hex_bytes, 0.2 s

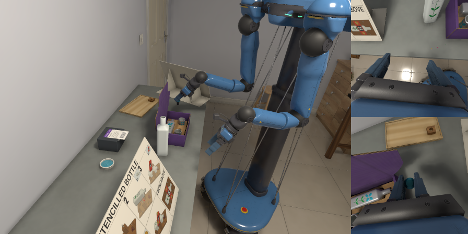R 44 625 1298, -59 77 25, 37 -1 93, 25. L 194 632 807, -59 81 -2, 25 20 95, 94. Base. Camera 773, 3 51 86, 100 -5 0

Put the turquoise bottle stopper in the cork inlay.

7115AE72588580E773FFC800800800800800800000800800800
